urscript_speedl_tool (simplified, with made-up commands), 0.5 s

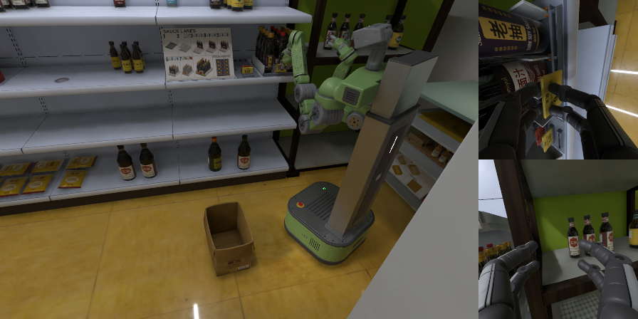R 597 334 1684, 0 -17 99, 99 12 2, 64, tips 18 -40 146, 18 40 147, -18 41 146, -18 -40 147. L 285 517 1660, -16 80 57, 11 59 -80, 0, tips 19 -8 138, 18 -22 147, -18 -21 148, -18 -7 134. Base. Camera 1489, 2 60 80, 100 -3 0

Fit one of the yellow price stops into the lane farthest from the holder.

right: speedl(in_tool([0.000, 0.001, 0.001, 0.00, 0.00, 0.00]), a=5)
right: rq_move(125)
right: set_thumb([0.000, 0.000, 0.000])
right: set_index([0.000, 0.000, 0.000])
right: set_middle([0.000, 0.000, 0.000])
right: set_ring([0.000, 0.000, 0.000])
left: speedl(in_tool([0.161, -0.029, 0.023, -0.01, -0.07, 0.06]), a=5)
left: rq_move(254)
left: set_thumb([0.000, 0.000, 0.000])
left: set_index([0.000, 0.000, 0.000])
left: set_middle([0.000, 0.000, 0.000])
left: set_ring([0.000, 0.000, 0.000])
set_base([0.000, 0.000, 0.000])
